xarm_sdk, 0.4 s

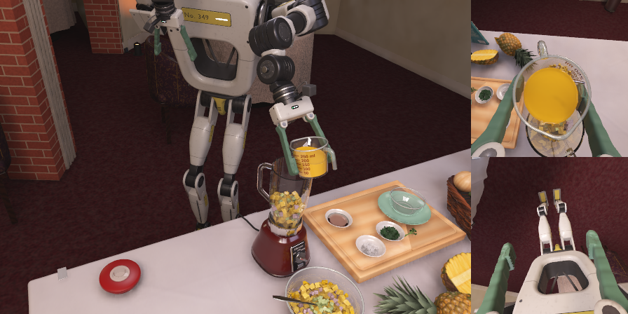R 407 9 440, -30 0 -95, 0 -100 0, 124. L 793 572 377, 45 55 -71, 69 -72 -12, 88. Camera 1600 645 922, -78 -26 -56, -34 94 3
right.set_servo_cartesian([406.5, 9.0, 440.4, -179.7, 17.5, 0.1])
right.set_gripper_position(850)
left.set_servo_cartesian([793.0, 571.8, 376.8, -170.5, -44.3, 37.2])
left.set_gripper_position(602)

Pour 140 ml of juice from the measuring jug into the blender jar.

right.set_servo_cartesian([405.9, 8.6, 440.6, -179.7, 17.4, 0.1])
left.set_servo_cartesian([792.2, 571.3, 378.5, -170.5, -44.4, 37.2])
left.set_gripper_position(467)
